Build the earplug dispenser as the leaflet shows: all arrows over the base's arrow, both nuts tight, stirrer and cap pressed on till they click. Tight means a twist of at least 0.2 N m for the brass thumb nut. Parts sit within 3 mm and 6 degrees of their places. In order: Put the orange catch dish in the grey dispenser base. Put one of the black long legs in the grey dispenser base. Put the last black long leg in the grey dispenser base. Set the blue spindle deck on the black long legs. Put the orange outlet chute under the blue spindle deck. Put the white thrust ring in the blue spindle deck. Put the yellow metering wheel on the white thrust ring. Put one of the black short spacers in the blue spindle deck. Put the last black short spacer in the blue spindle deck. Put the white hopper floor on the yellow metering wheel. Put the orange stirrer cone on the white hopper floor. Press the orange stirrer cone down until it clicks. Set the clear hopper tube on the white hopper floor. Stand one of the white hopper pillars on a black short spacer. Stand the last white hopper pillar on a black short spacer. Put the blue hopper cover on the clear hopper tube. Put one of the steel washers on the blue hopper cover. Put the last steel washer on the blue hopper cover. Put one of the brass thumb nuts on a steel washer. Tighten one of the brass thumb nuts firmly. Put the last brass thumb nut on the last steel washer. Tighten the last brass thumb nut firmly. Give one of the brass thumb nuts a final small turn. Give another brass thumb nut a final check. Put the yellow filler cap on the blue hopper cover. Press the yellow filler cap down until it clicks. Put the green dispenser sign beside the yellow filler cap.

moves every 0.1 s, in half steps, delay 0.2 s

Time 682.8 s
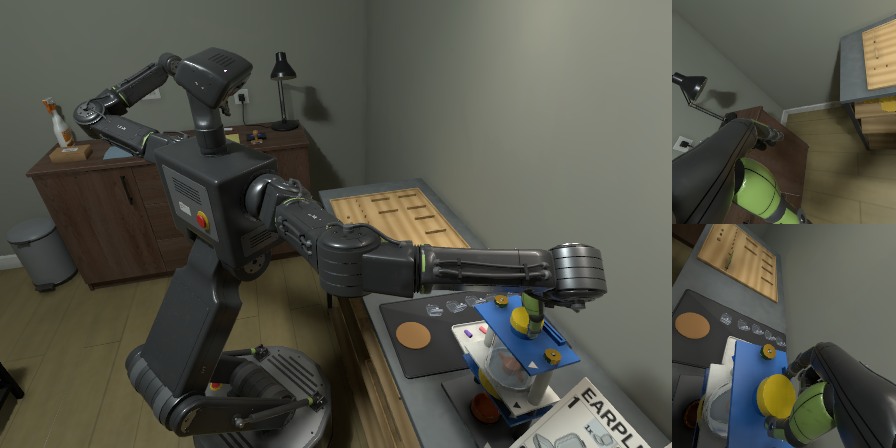C534 R584638369510599498523500597029t515517624i515578625m506544563r490542556l478541551e504593359 L386612597500600500433500426096t515512623i521394624m504394625r487393622l472396602e318593533

R500498504
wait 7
R502500502
R502504502
R500506504
R500504504
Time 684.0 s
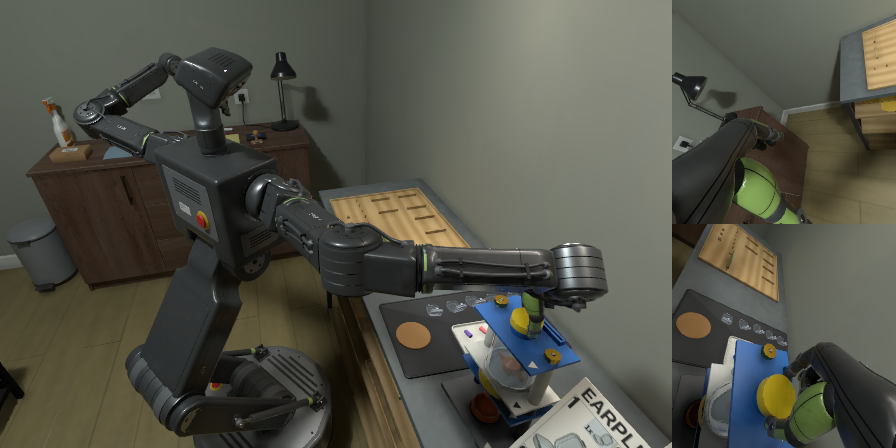C534 R584639369510599498524500597029t515517624i515578625m506544563r490542556l478541551e504594359 L386612597500600500433500426096t515512623i521394624m504394625r487393622l472396602e318593533

R500504502
R500504502
R500506502
R500506502
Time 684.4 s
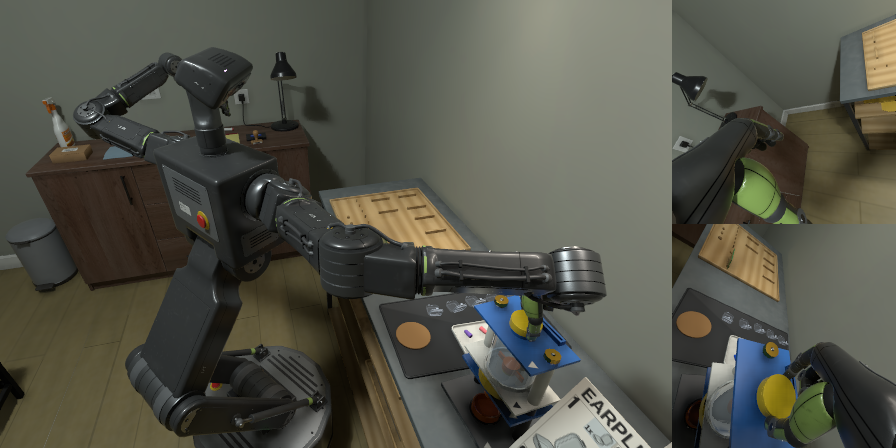C534 R584640370510599498524500597029t515517624i515578625m506544563r490542556l478541551e504594359 L386612597500600500433500426096t515512623i521394624m504394625r487393622l472396602e318593533

hold
R500500504
hold
hold
hold
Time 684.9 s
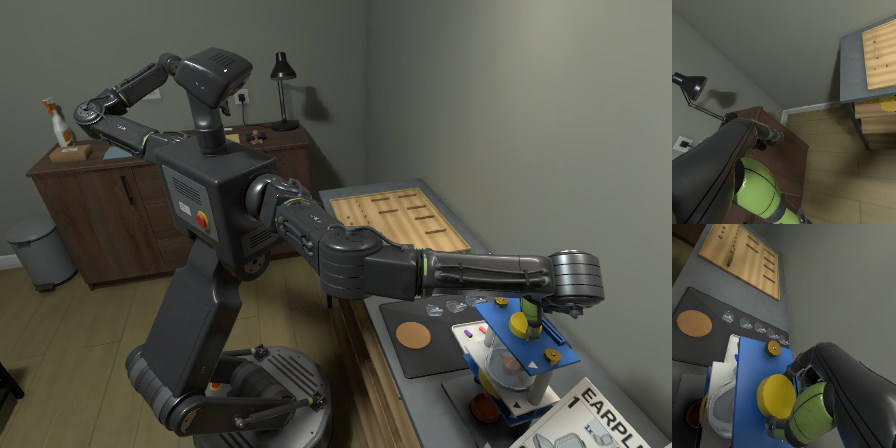C534 R584641370510599498523500597029t515517624i515578625m506544563r490542556l478541551e504594359 L386612597500600500433500426096t515512623i521394624m504394625r487393622l472396602e318593533

Rt500507499i501492499
Rt501500500i500499500
Rt500498500i500502500
Rt500496500i500504500
Rt500493500i500508500m500499503r500499502l500499501
Rt500493500m500500506r500497503l501498505
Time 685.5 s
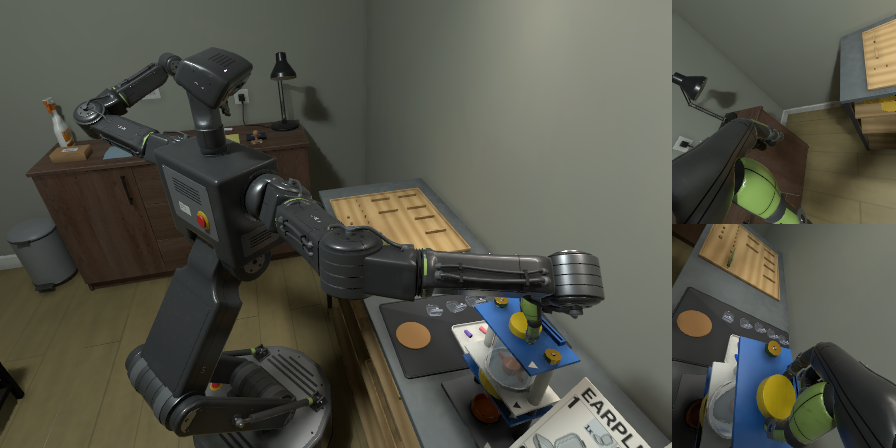C534 R584641370510599498523500597034t515513624i515581626m506544563r490542556l478541551e504594359 L386612597500600500433500426096t515512623i521394624m504394625r487393622l472396602e318593533

Rt500496500i500503500m500498507r500499506l500499504
Rm500500506r500499504l500499503
Rm500500505r500500503l500499504
Rm500501504r500500502l501499504
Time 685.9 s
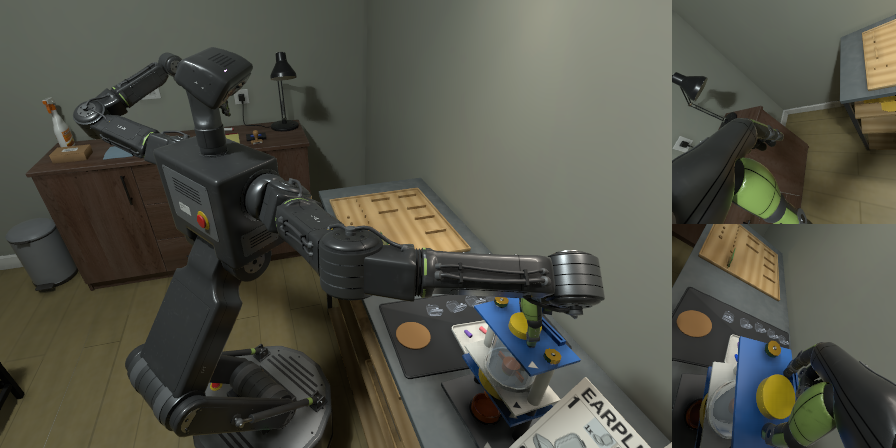C534 R584641370510599498523500597041t515508624i515586626m506543571r490540561l478540555e504594359 L386612597500600500433500426096t515512623i521394624m504394625r487393622l472396602e318593533

R500494502r500500502l501500504
R500490502498500502500r500500502l501500502
R498486504498500504500r500500502
R498484504500500504500r500500502
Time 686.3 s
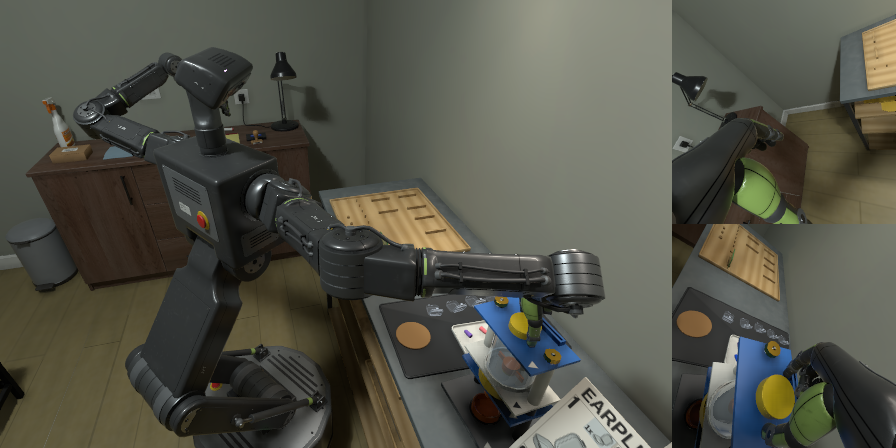C534 R584640369510599497523500597041t515508624i515586626m506544574r490540564l479539559e504594359 L386612597500600500433500426096t515512623i521394624m504394625r487393622l472396602e318593533

R500484502500500504500
R500484502500500504500
R498488504
R498492504500500502500
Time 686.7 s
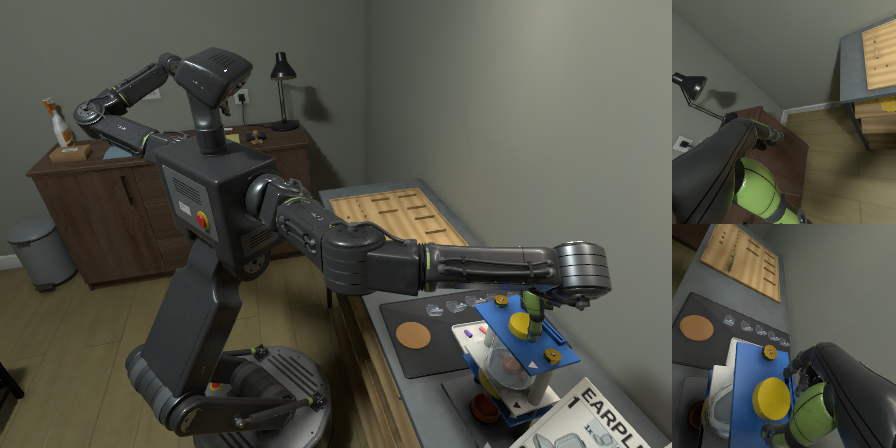C534 R583637370506600498523501597042t515508624i515586626m506544574r490540566l479539559e506593360 L386612597500600500433500426096t515512623i521394624m504394625r487393622l472396602e318593533

R500496502
hold
hold
Rt500512500i500489500
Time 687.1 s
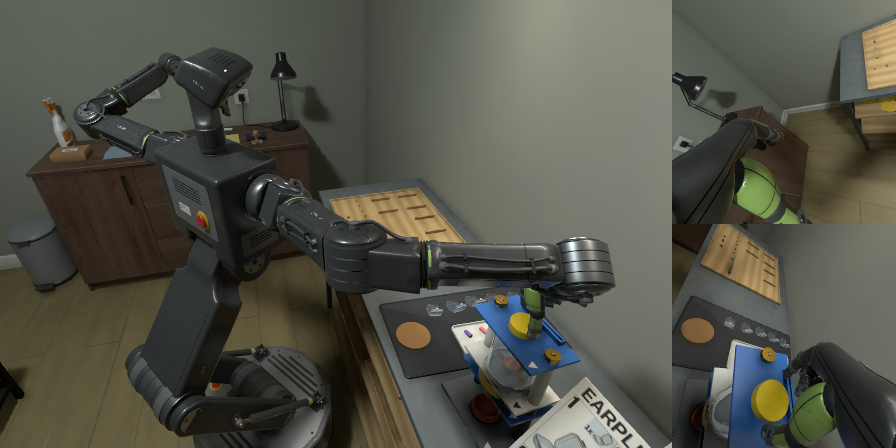C534 R583637370506600498523501597042t515508624i515586626m506544574r490540566l479539559e506593360 L386612597500600500433500426096t515512623i521394624m504394625r487393622l472396602e318593533

hold
Rt500511500i500489500
Rt500509500i500487500
Rt500508500i500487500
Rt500509500i501488500
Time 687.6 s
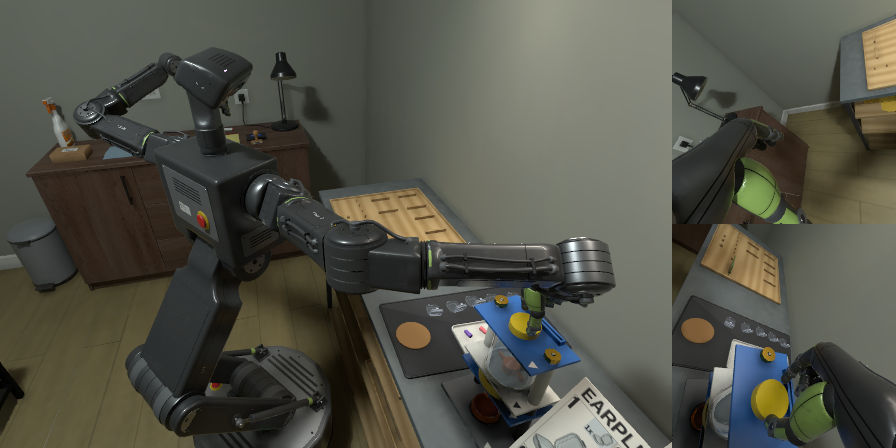C534 R583637370506600498523501597024t515520624i515574626m506544574r490540566l479539559e506593360 L386612597500600500433500426096t515512623i521394624m504394625r487393622l472396602e318593533

Rt500507500i500495500
Rt501508498i502490497m500500499
Rt500503500i500499500m500500501
Rt500505499i501493498m500499500
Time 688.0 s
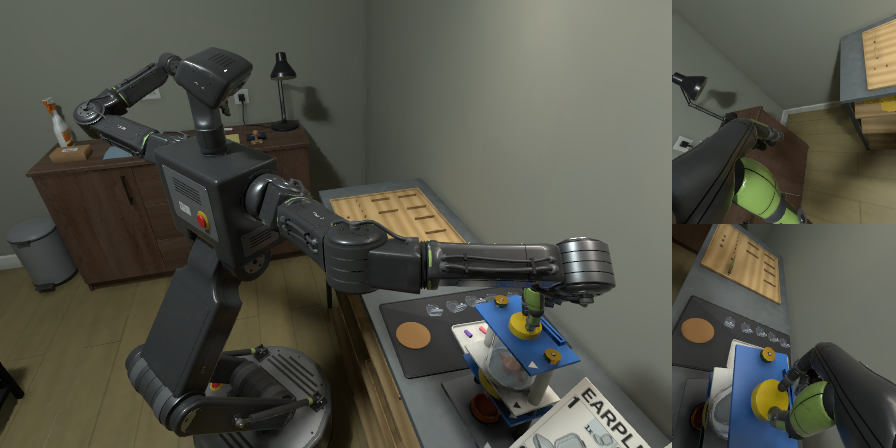C534 R583637370506600498523501597009t515529625i515562626m506544574r490540566l479539559e506593360 L386612597500600500433500426096t515512623i521394624m504394625r487393622l472396602e318593533

Rt501515495i502485494m500500498r500501498l500501498
Rt500502499i500498499m500500499r500500501l500501500
Rt500497501i499508502m500500501r500500501l500500501
hold
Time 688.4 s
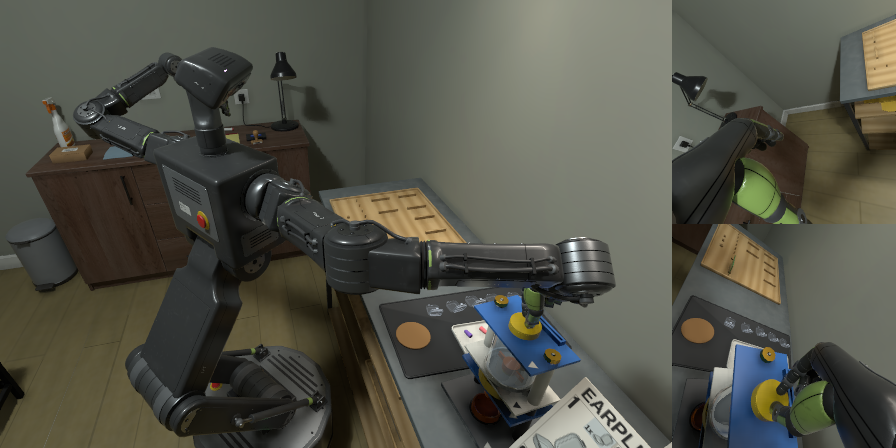C534 R583637370506600498523501597000t515539622i517550622m506544572r490540565l479539558e506593360 L386612597500600500433500426096t515512623i521394624m504394625r487393622l472396602e318593533

hold
R500502502
R502506502
R502508504
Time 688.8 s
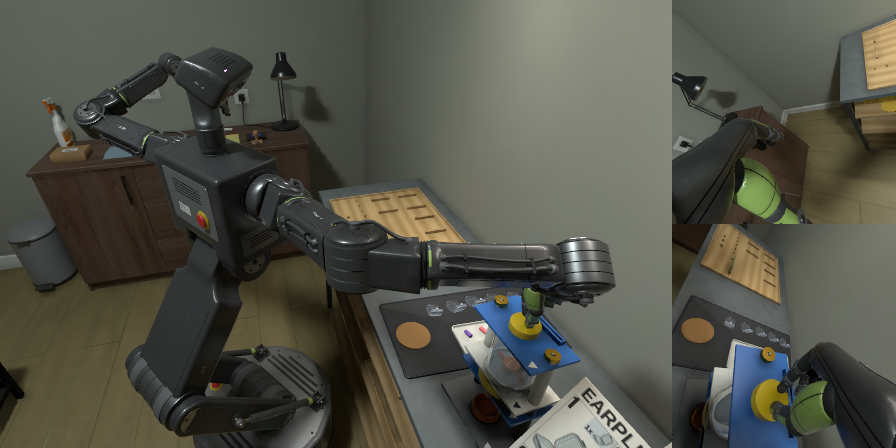C534 R583637370506600498523501597004t515533624i516561625m506543575r490540566l479539560e506593360 L386612597500600500433500426096t515512623i521394624m504394625r487393622l472396602e318593533

R502508504
R502510502
R502512502t500503500i500498500l500500499
R502516502t501508498i501493498m500500497r500500498l500500498
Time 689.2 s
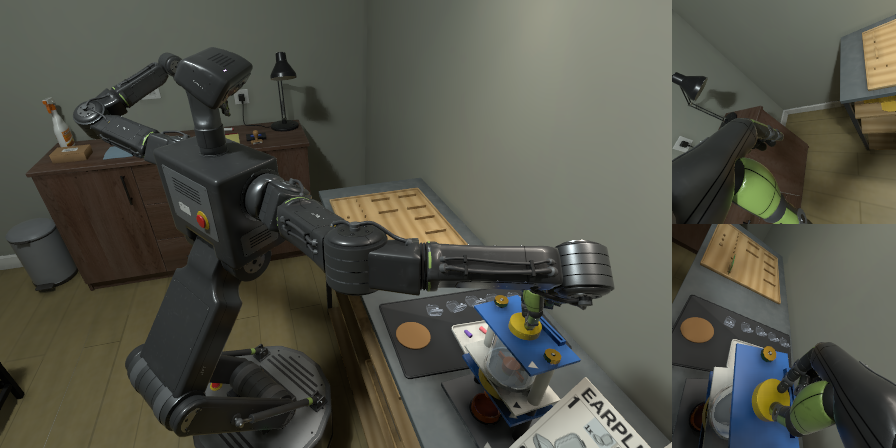C534 R583638370506600498524500597004t515533624i516560625m506543575r490540566l479539560e506594360 L386612597500600500433500426096t515512623i521394624m504394625r487393622l472396602e318593533

R502518502t502513496i502489496r500500497l501500497
R502522502t502512497i502490497m500500497
R505524506t501498501i499506502m500500502r500500502l500500501e500496502
R507526507t502496502r500500502l500500502
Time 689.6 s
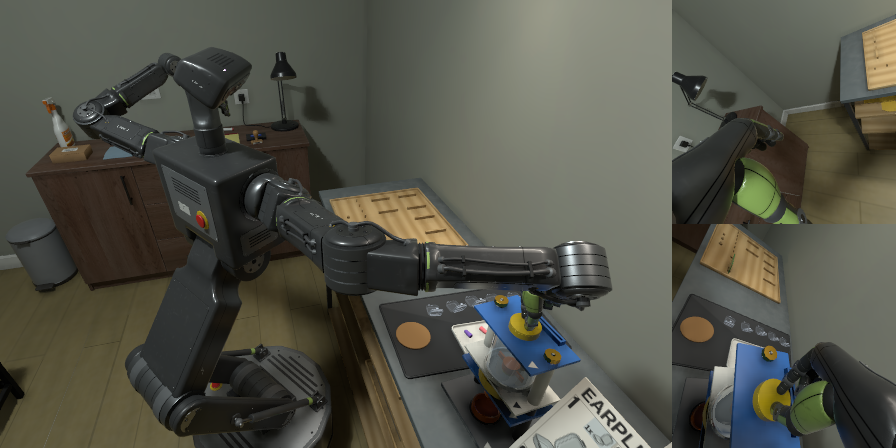C534 R583638369507600497524501597000t514536623i517552622m506543572r490540564l479539558e506594360 L385612597501600500433500426096t515512623i521394624m504394625r487393622l472396602e319593533

R507528507500498502500t503495502
R509532505t504495502i499508502
R508504497500500502500i498508502
Rt505496502i498509503
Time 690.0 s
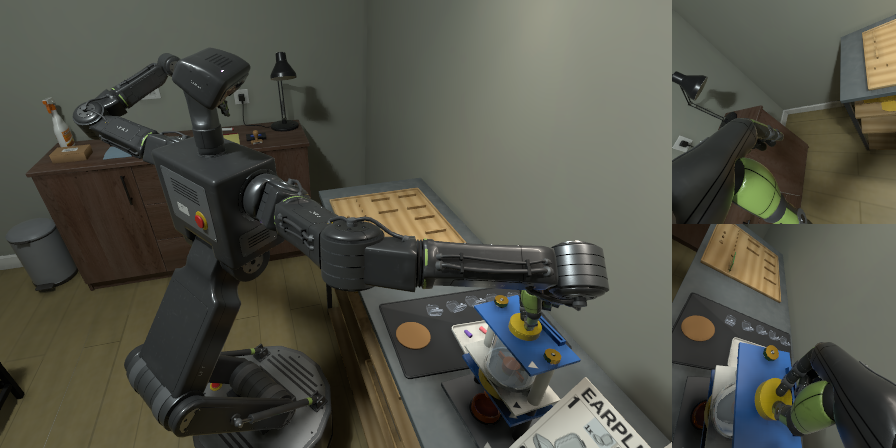C534 R582638370507600497524501597000t512534624i517555624m506543574r490540566l479539559e506592360 L385613597501600500433500426096t515512623i521394624m504394625r487393622l472396602e319593534

Ri498508502
Ri499507502
Rt500498500i499507501
R500508502500500500500
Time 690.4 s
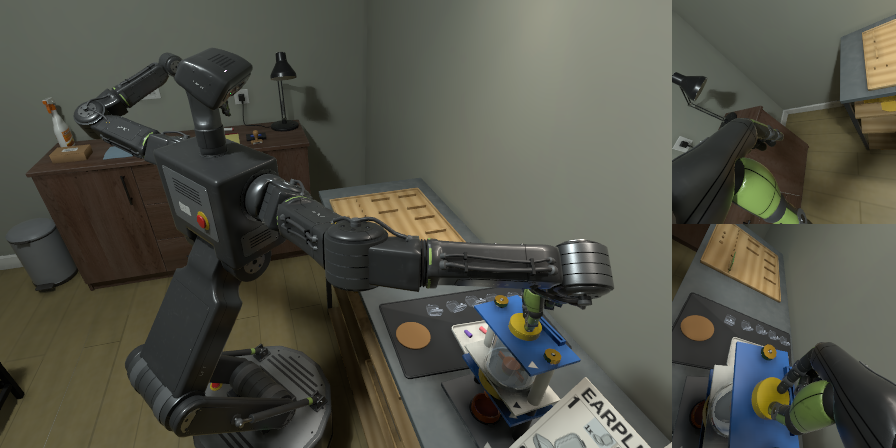C534 R583638369506600497524501597004t516533625i516560625m506544574r490540566l479539559e506592361 L386612597500600500433500426096t515512623i521394624m504394625r487393622l472396602e319593533

R502506502t500493500i499511501
R502498502t499492500i498512501
R502488504500502502500t499492500i498512501
R502480504502512504500t499498500
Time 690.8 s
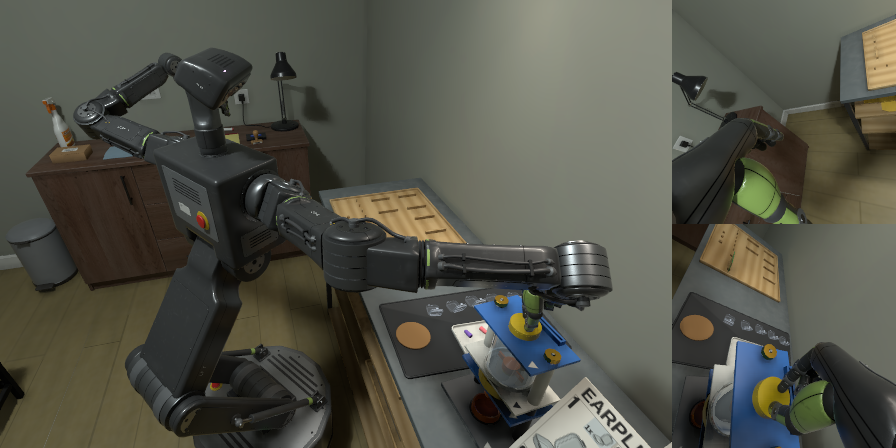C534 R583638369507600497524501597008t516530625i515563625m506544574r490540566l479539559e506592360 L386612597500600500433500426096t515512623i521394624m504394625r487393622l472396602e319593533

R500476502502524504500t499502500i500497499
R498478502503530506500i501493499e479500490
R500480502505532506500e481498492
R502484502505528506500e484492496
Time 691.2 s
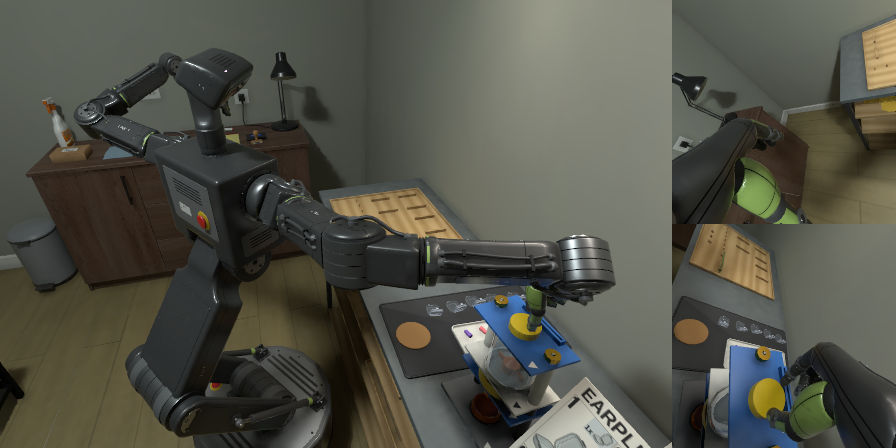C534 R583634369503600498538501592014t515527625i514569626m506543574r490540566l479539559e503591360 L386612597500600500433500426096t515512623i521394624m504394625r487393622l472396602e318593533

R502488502502522504500t500501500
R502492504502512502500
hold
hold
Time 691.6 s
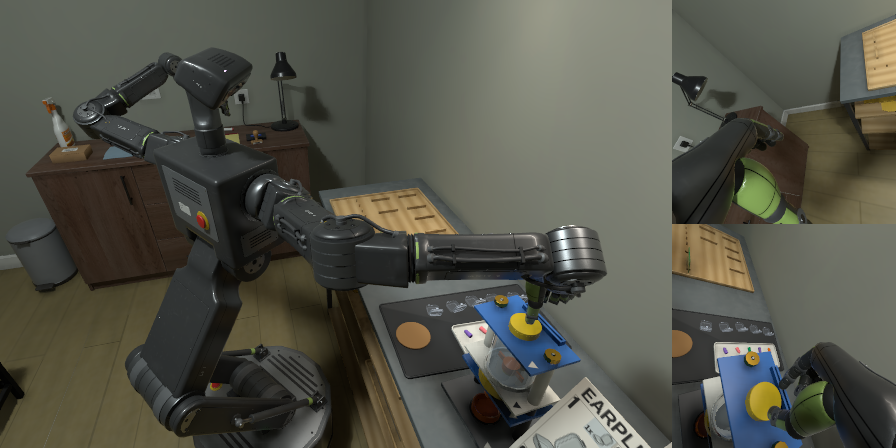C534 R583631369500600500553500585012t515528625i515566625m506543574r490540566l479539559e501590359 L386612597500600500433500426096t515512623i521394624m504394625r487393622l472396602e318593533

hold
hold
hold
R500500500
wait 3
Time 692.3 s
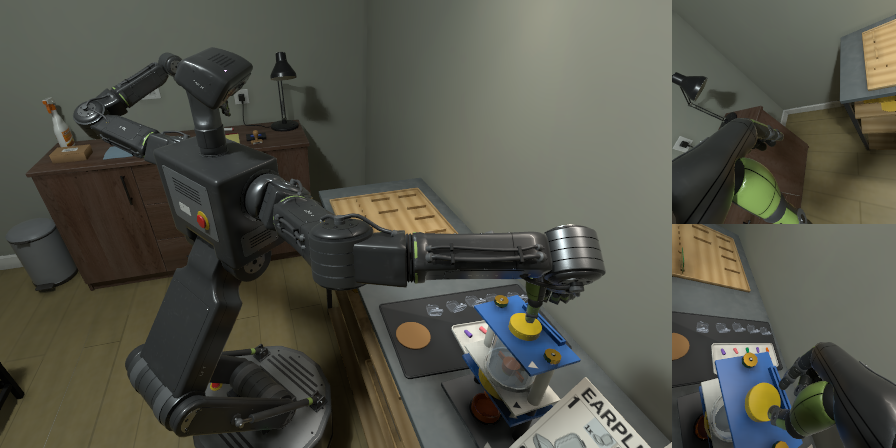C534 R583631369500600501553499585011t515528625i515566625m506543574r490540566l479539559e501590359 L386612597500600500433500426096t515512623i521394624m504394625r487393622l472396602e318593533

Rt500499500i500501501m500500501
Rt500491501i500511502m499501511
Rt500476502i502524502m498512532
Rt500466500i506533499m498539547
Rt500468497i505527497m500559539
Ri507517496m502547519
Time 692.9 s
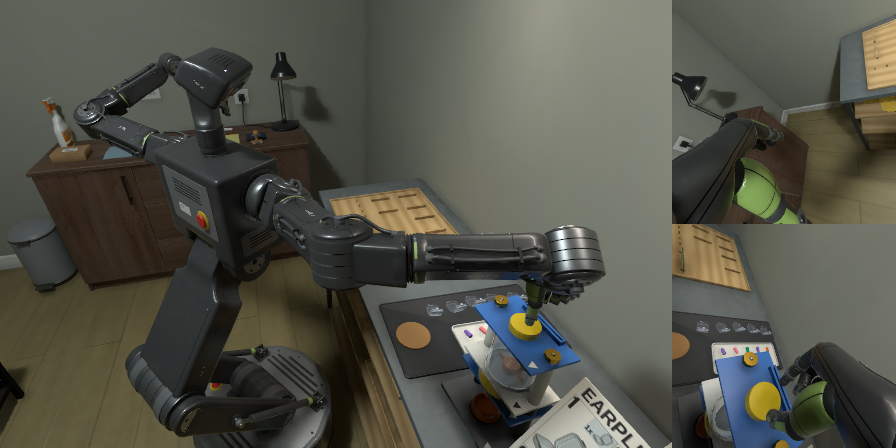C534 R583631369500600501553499585036t515514627i516583628m505547596r490540566l479539559e501590359 L386612597500600500433500426096t515512623i521394624m504394625r487393622l472396602e318593533

Rm502529503
Rm501511499
hold
Re498506498
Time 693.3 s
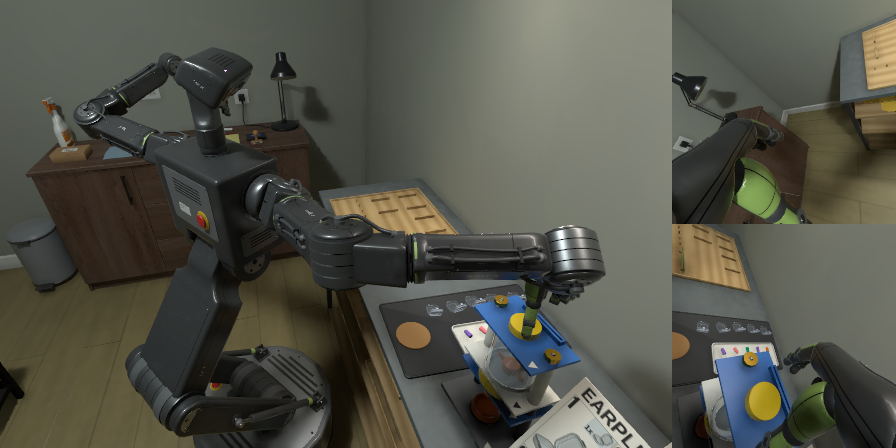C534 R583631369500600501553499585096t515488623i523605624m506602625r490540566l479539559e501590359 L386612597500600500433500426096t515512623i521394624m504394625r487393622l472396602e318593533

Re499524494
Re501532494
R498498502e503540492
Re505540493
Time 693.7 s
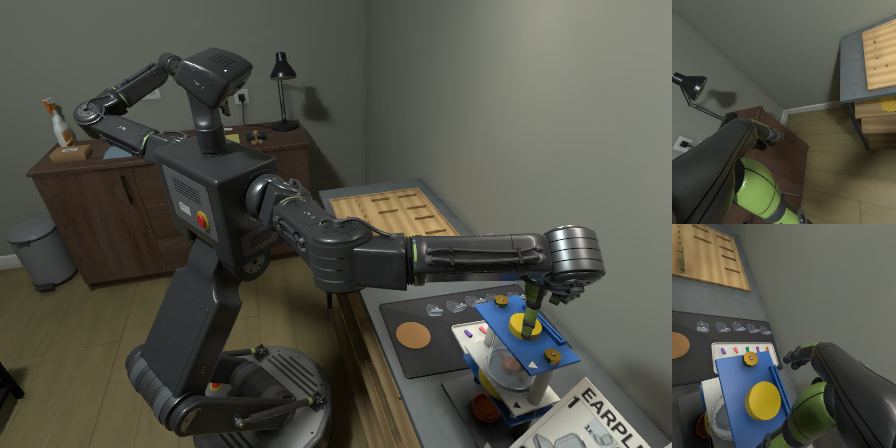C534 R583631369500600501553499585096t515488623i524606624m506606625r490540566l479539559e501594358 L386612597500600500433500426096t515512623i521394624m504394625r487393622l472396602e318593533

Re510536497
R500500502e512536499
Re508538499
Rt500503501i500496501m500496500e510534501
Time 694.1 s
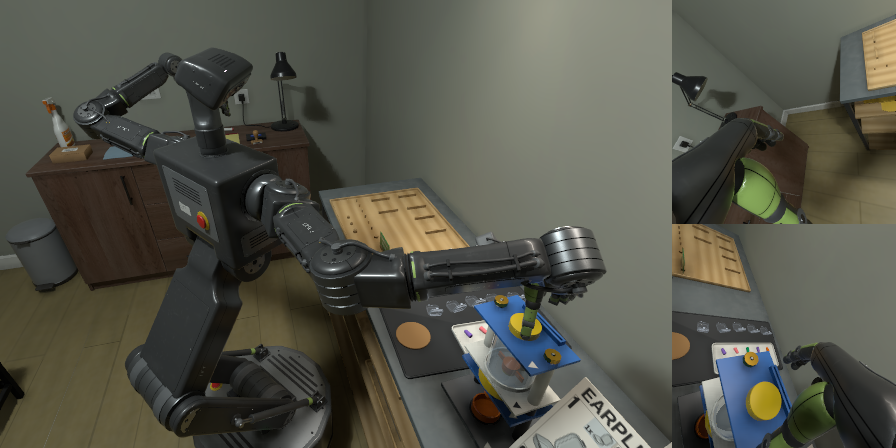C534 R583631369500600501553499585096t515488623i524606624m506606625r490540566l479539559e503602357 L386612597500600500433500426096t515512623i521394624m504394625r487393622l472396602e319594533

R490494505t500511501i500483501m500487500
R477486508t500511501i500483501
R464478521500504500500t500513500i500486500m500487500
R457480536500506500500t500511500i500487500m500488500
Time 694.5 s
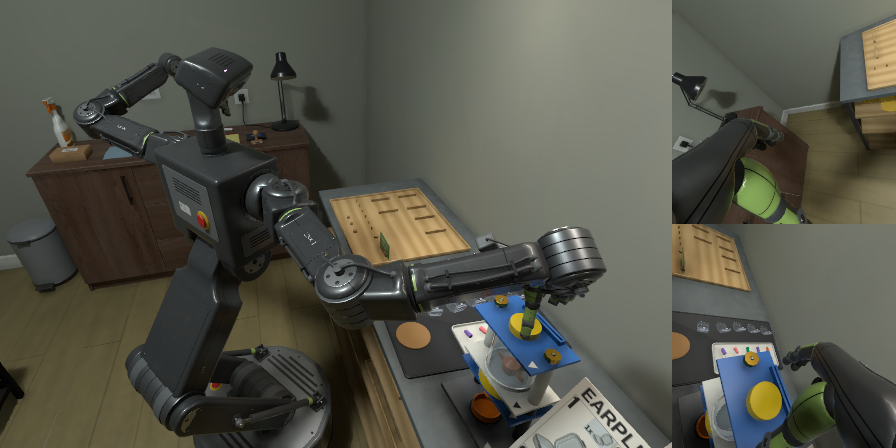C534 R581630369500600500553500585082t515497625i524591625m506596625r490540566l479539559e502607356 L386612597500600500433500426096t515512623i521394624m504394625r487393622l472396602e318593533

R461494558500508500500t500513500i500487500m500488500
R473510579500510502500t500515500i500487500m500488500
R483526594500512502500t500512500i500488500m500488500
R491536599500514500500t500510500i500489500m500488500
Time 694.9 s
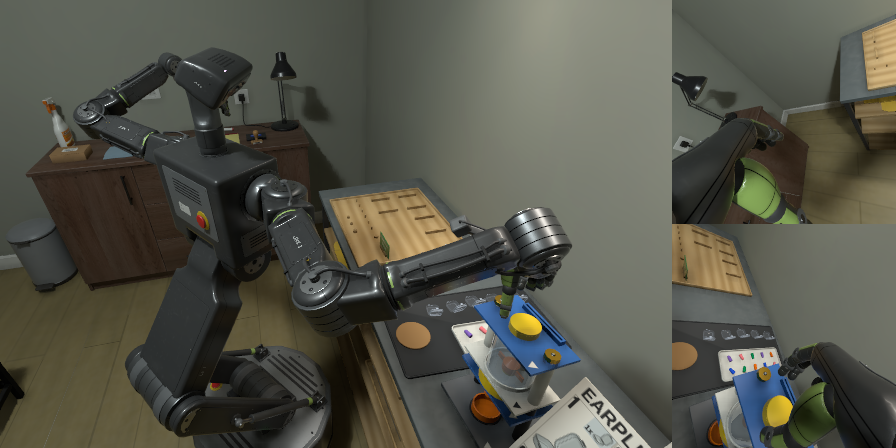C534 R573629381500600500558500582053t515511624i524576625m506581625r490540566l479539559e493607353 L386612597500600500433500426096t515512623i521394624m504394625r487393622l472396602e318593533

R495540601500516500500t500509500i500496500m500488500
R495542601500516500500t500510500i500496500m500495500
R497542601502516500500t500503500m500495500
R497542601502516500500t500504500
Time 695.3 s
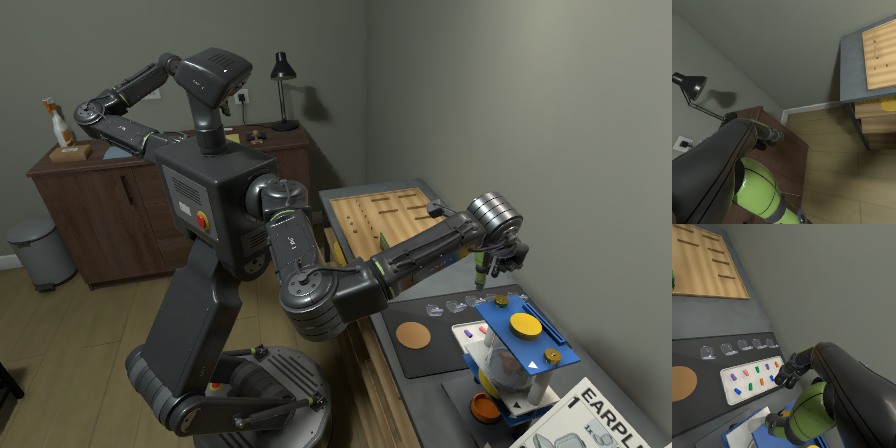C534 R571636399500600499565501576031t515522624i524568625m506569625r490540566l479539559e491607353 L386612597500600500433500426096t515512623i521394624m504394625r487393622l472396602e318593533

R495542601500514500500
R495542599500514500500t501513497i499495499m500494498r500500499l500500499
R491542601500516500500t501503500i500499500m500499500r500500501l500500501
R487540600502516500500t500499500i500501500m500501500
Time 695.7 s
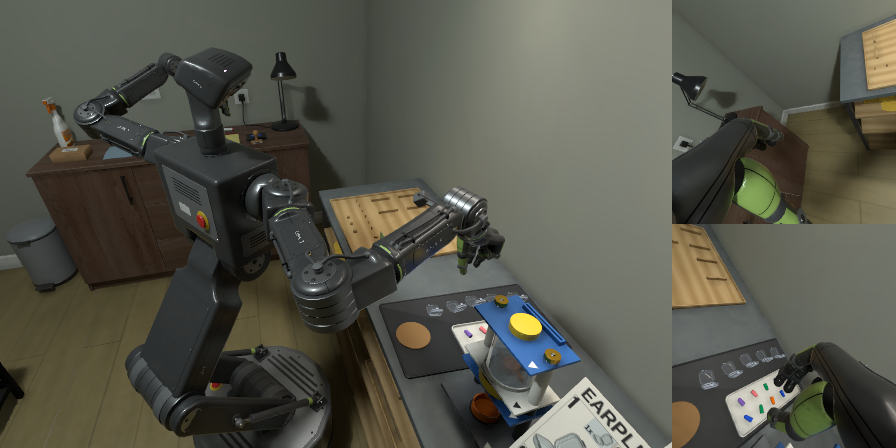C534 R570646421500600499573501568024t515527624i524565625m506565625r490540566l479539559e499604355 L386612597500600500433500426096t515512623i521394624m504394625r487393622l472396602e318593533

R481540598502516500500t500495501m500503501r500500501l500500501
R475540599500516500500
R469538597500516500500
R465538596500516500500
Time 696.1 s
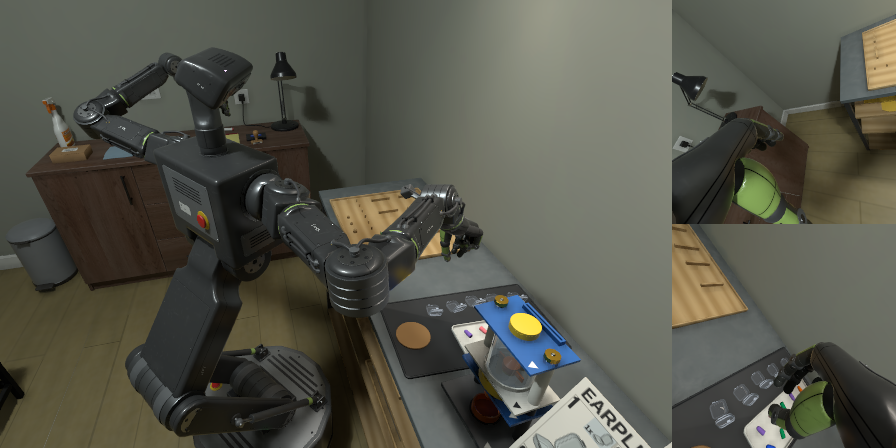C534 R567655442500600499581501559022t515529624i524565625m506565625r490540566l479539560e513603362 L386612597500600500433500426096t515512623i521394624m504394625r487393622l472396602e318593533

R463538594500516500500
R461536594500516500500
R459536596500516500500
R459538596500516500500
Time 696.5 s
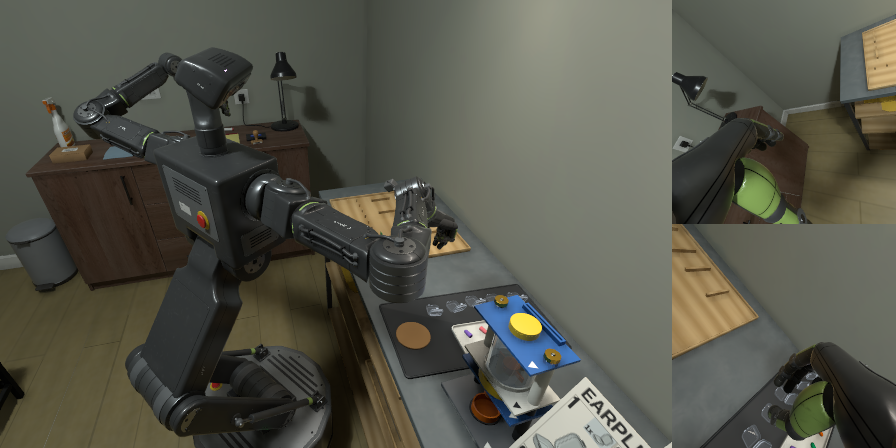C534 R559663462500600499587501549022t515528624i524566625m506565625r490540566l479539560e530610376 L386612597500600500433500426096t515512623i521394624m504394625r487393622l472396602e318593533

R459538594500516500500e565546618
R459538594500516500500
R459534594500516500500
R459538594500514500500e527540632
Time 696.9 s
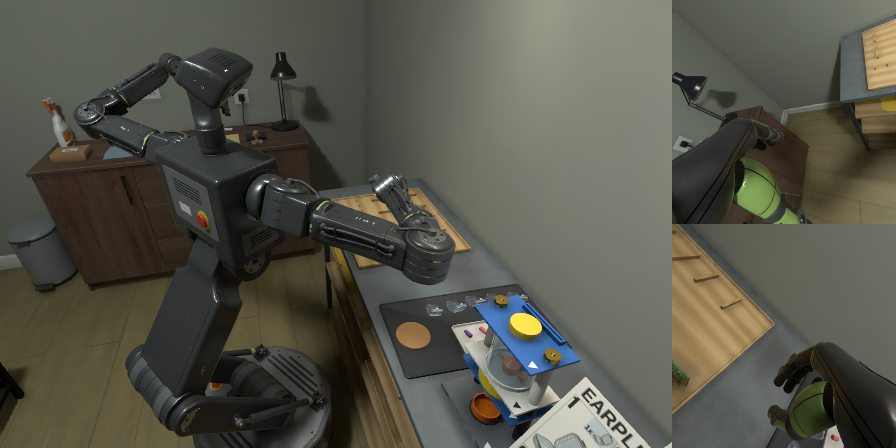C534 R550672483500600499592501539022t515528624i524566625m506565625r490540566l479539560e545620401 L386612597500600500433500426096t515512623i521394624m504394625r487393622l472396602e318593533

R462536588500514500500e513536621
R463534580500512500500e502534610
R468532563500510500500e494530589
R474530549500508500500
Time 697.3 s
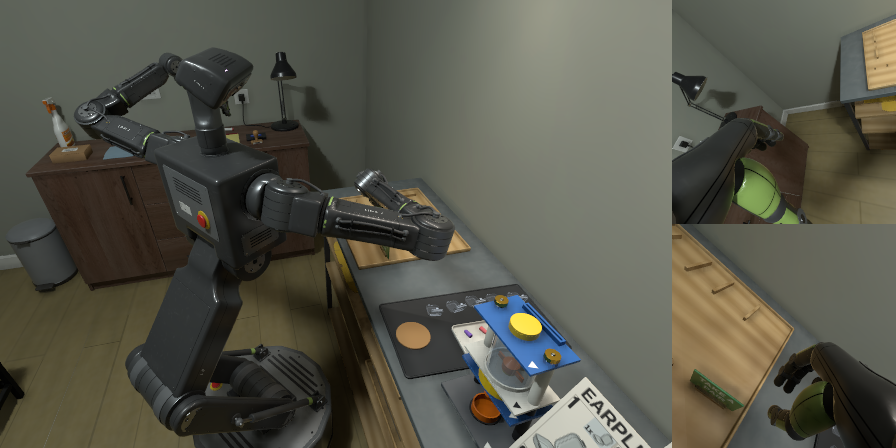C534 R541681505499600499596501527022t515528624i524566625m506565625r490540566l479539560e548629428 L386613597500600500433500426096t515512623i521394624m504394625r487393622l472396602e318593533

R483526534500506500500
R490522519
R497514506
hold
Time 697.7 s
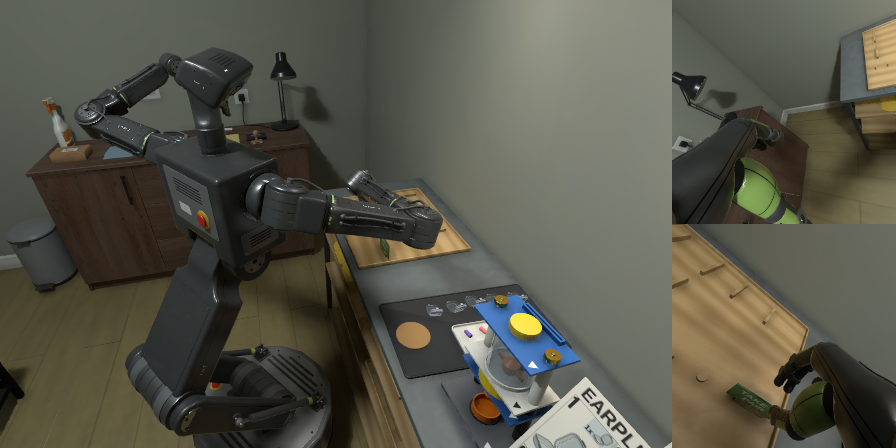C534 R536686513499600498597501523022t515528624i524566625m506565625r490540566l479539560e546633439 L386613597500600500433500426096t515512623i521394624m504394625r487393622l472396602e318593533

hold
hold
hold
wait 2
R501498494
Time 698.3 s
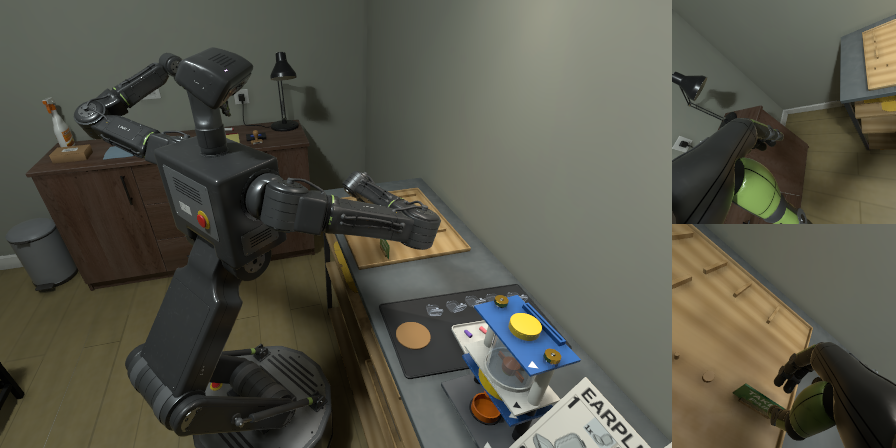C534 R536687513500600498597501523022t515528624i524566625m506565625r490540566l479539560e546634439 L386613597500600500433500426096t515512623i521394624m504394625r487393622l472396602e318593533

hold
hold
hold
R502510498
R502524498
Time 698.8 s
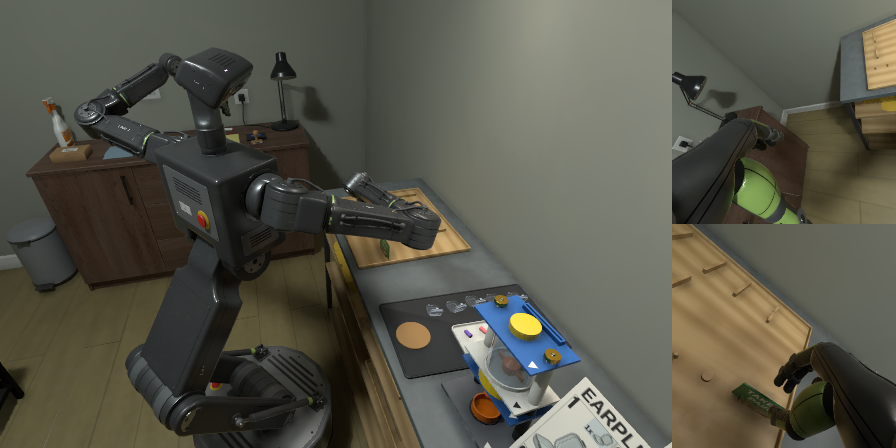C534 R536687513500600499597501523022t515528624i524566625m506565625r490540566l479539560e546634439 L386613597500600500433500426096t515512623i521394624m504394625r487393622l472396602e318593533

R502534498
R502536498
R502530498
R502520498
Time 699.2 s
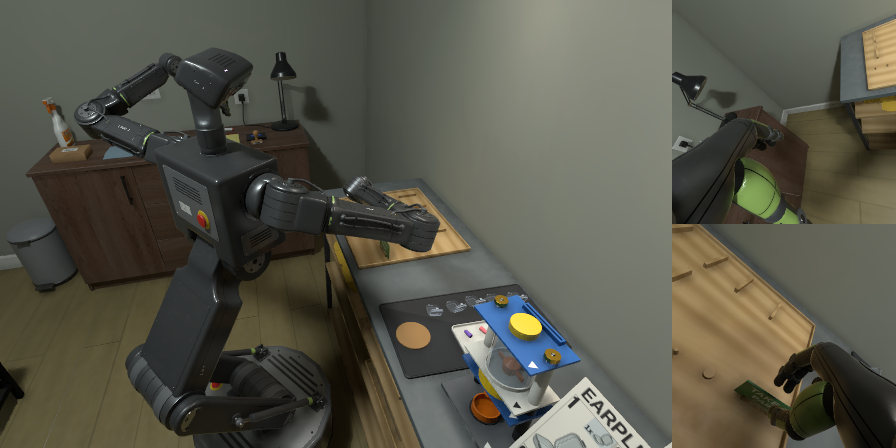C534 R536693513499600498597501523022t515528624i524566625m506565625r490540566l479539560e545637438 L386613597500600500433500426096t515512623i521394624m504394625r487393622l472396602e318593533

R500510498
R500504498
hold
hold
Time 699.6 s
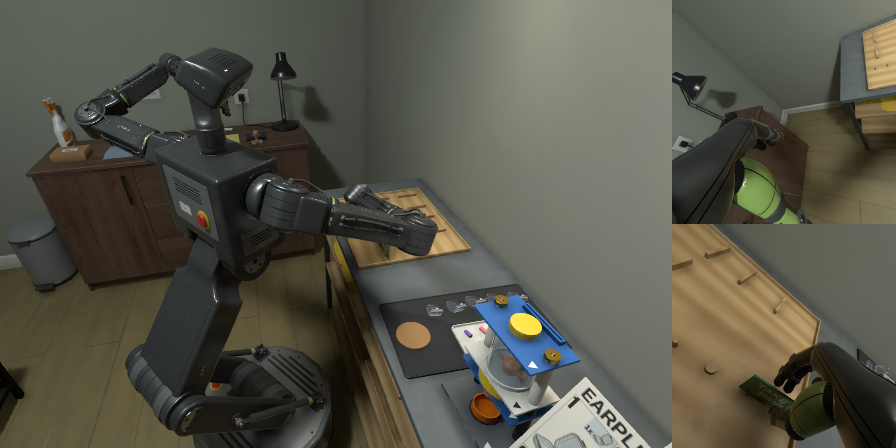C534 R536697513499600498597501523022t515528624i524566625m506565625r490540566l479539560e545638438 L386613597500600500433500426096t515512623i521394624m504394625r487393622l472396602e318593533

Rt500505500i500496500m500495500
hold
Ri500496500
Rt500504500i500496500m500495500
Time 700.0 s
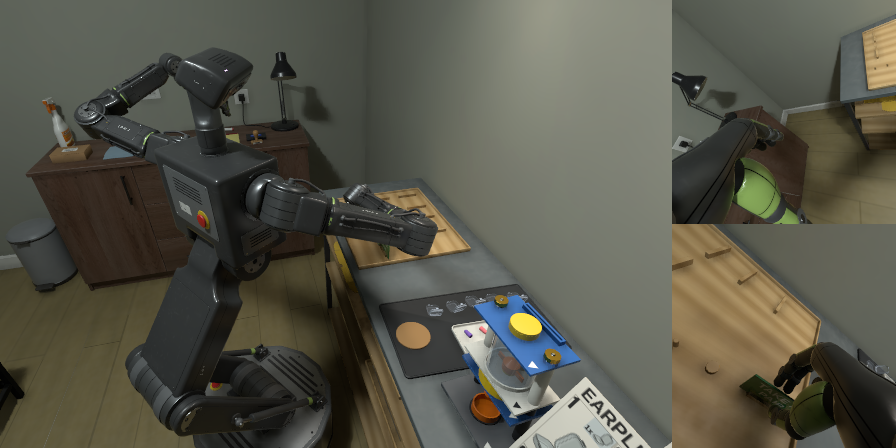C534 R536697513499600498597501523016t515531624i524563625m506562625r490540566l479539560e545638438 L386613597500600500433500426096t515512623i521394624m504394625r487393622l472396602e318593533

Ri500496500m500495500
Rt500503500i500496500m500495500
Rt500503500i500496500m500495500
Rt500504500i500496500m500495500
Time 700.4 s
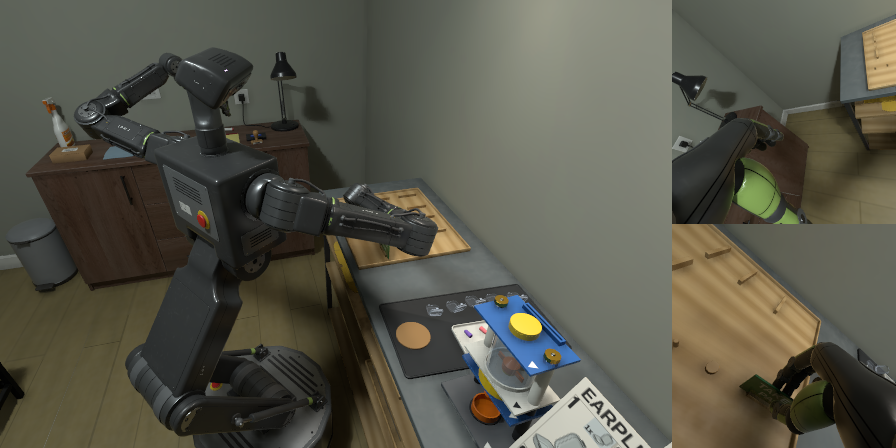C534 R536697513500600498597501523006t516536624i524558625m506556625r490540566l479539560e545638438 L386613597500600500433500426096t515512623i521394624m504394625r487393622l472396602e318593533

Ri500495500m500495500
Rt499504500i500495500m500499500
Rt499500500m500499499
Rt500508498i499498499m500496498r500500499l500500499
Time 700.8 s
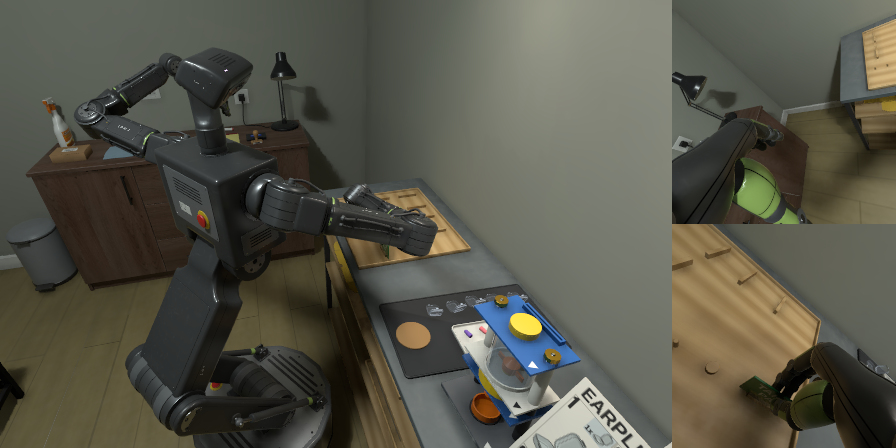C534 R537697513500600499597501523001t515537625i524554625m506553626r490540566l479539560e545638438 L386613597500600500433500426096t515512623i521394624m504394625r487393622l472396602e318593533

Rt502515494i498495497m499492496r500500497l501500497
Rt503521491i498493496m499490495
Rt502519492r500500497
Ri498491497m499489495r500500497l501500497
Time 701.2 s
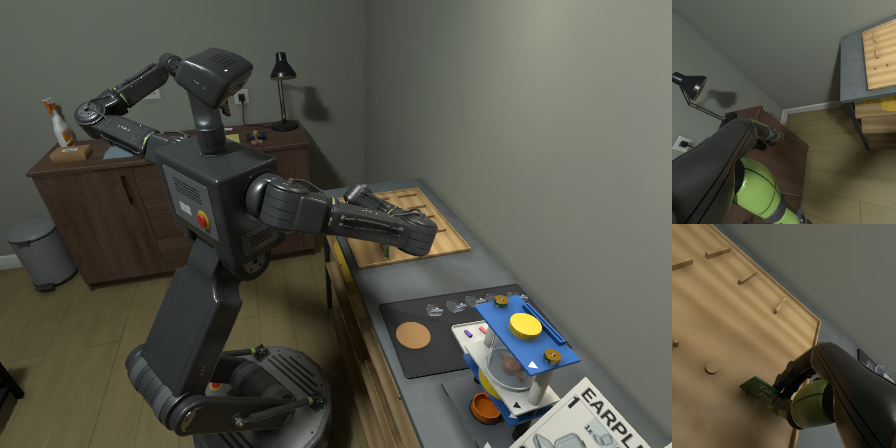C534 R537697513500600498597501523000t515540624i523553625m506552625r490540564l479539558e545638438 L386613597500600500433500426096t515512623i521394624m504394625r487393622l472396602e318593533

Rr500500497
Rr500500497
Rr500500497l500500498
R500496498
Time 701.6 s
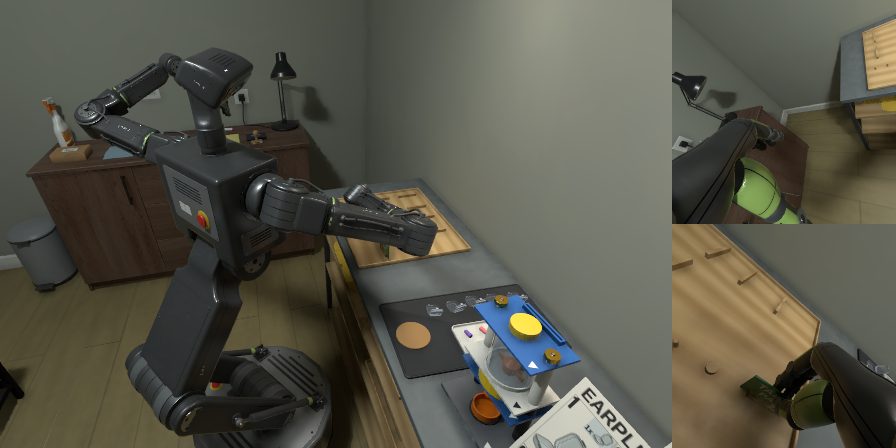C534 R537697513500600499597501523000t515539624i523552625m504552626r491540561l480539555e545638438 L386613597500600500433500426096t515512623i521394624m504394625r487393622l472396602e318593533

R500490498
R500484498r500501498l500501498
R500480498e504488502
R500480498e504488502
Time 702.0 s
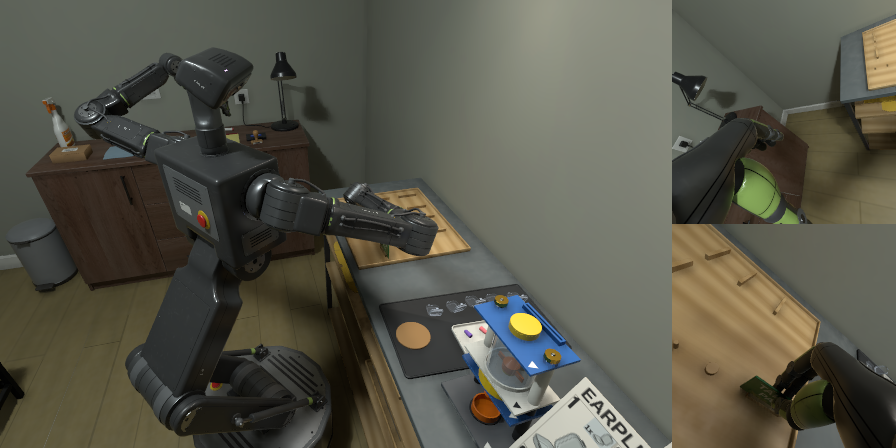C534 R537695513500600499597501523000t515539624i523552625m504552626r491540559l479539553e545638438 L386613597500600500433500426096t515512623i521394624m504394625r487393622l472396602e318593533

Rr499501499l500501499e504490500
hold
R502498498
Rt502519493r500502499l500501499
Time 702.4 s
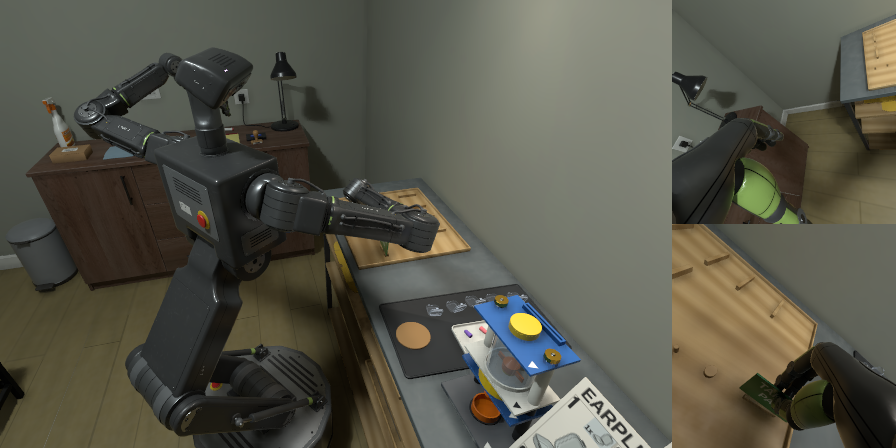C534 R536693513500600499597501523000t515539624i523553625m504551625r490541557l478541551e546636438 L386613597500600500433500426096t515512623i521394624m504394625r487393622l472396602e318593533

R502496498
R502488498
R502476498
R502460498
R502444498
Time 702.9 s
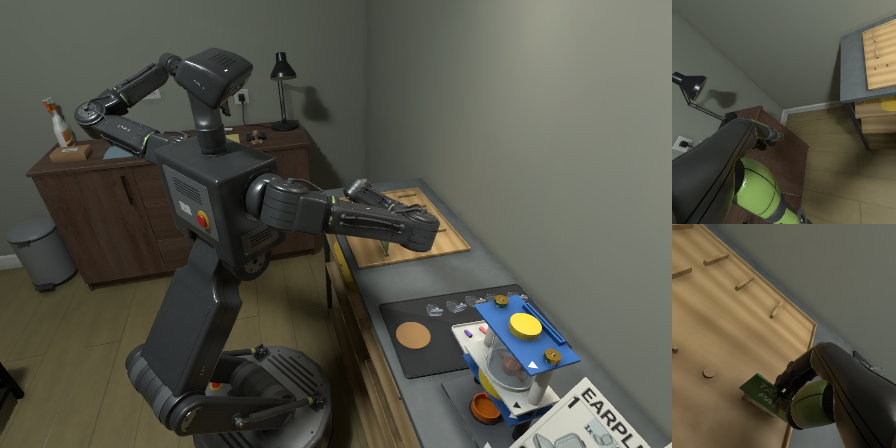C534 R537691513500600498597501523000t515539624i523553625m504551626r490543556l478542550e546635438 L386613597500600500433500426096t515512623i521394624m504394625r487393622l472396602e318593533

R502428498
R504416496
R507402487e511454493
R512400475e514444479
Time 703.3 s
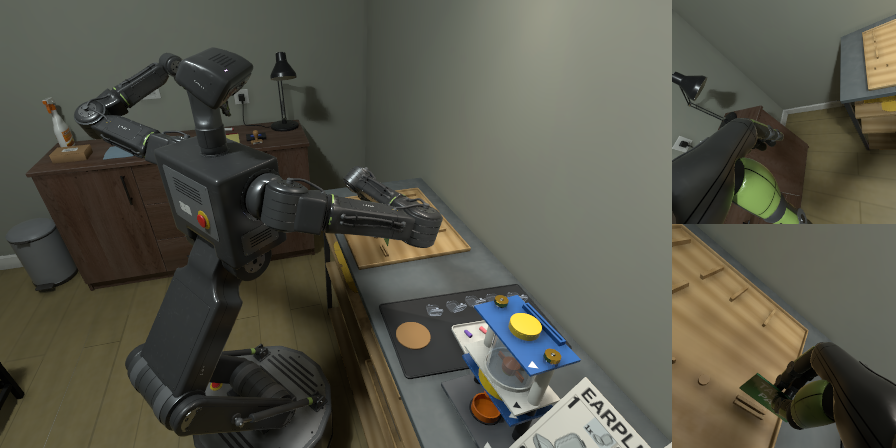C534 R537678513500600499597501523000t515539624i523553625m504551626r490543556l478542550e548629438 L386613597500600500433500426096t515512623i521394624m504394625r487393622l472396602e318593533

R520406454e514434455
R526420433500500500500e510442431
R532440417e503460405
R535458406500498500500
